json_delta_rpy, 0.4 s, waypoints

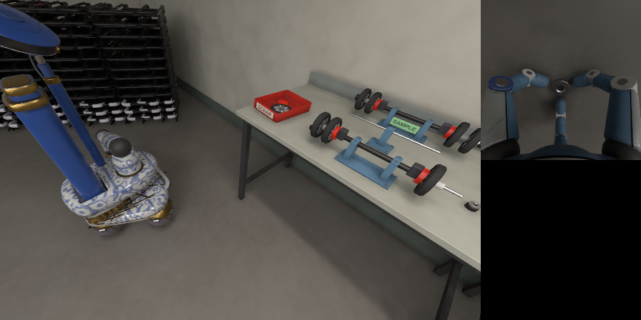R 45 526 -1, 0 1 -100, -87 49 0, 41, tips 0 -29 132, 25 14 132, -25 14 132. Base. Camera -80 -1094 1357, 53 51 -68, 73 -69 5

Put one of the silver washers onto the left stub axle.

{"arm": {"position": {"x": 0.1, "y": 0.1, "z": -1.3}, "grip": 0.22, "thumb": {"thumb_x": 0.0, "thumb_y": 5.2, "thumb_z": 0.2}, "index": {"index_x": -4.0, "index_y": -1.9, "index_z": 0.1}, "middle": {"middle_x": 4.1, "middle_y": -1.9, "middle_z": 0.1}}, "base": {"forward": 0.0, "left": 0.2, "turn_left": 0.0}}
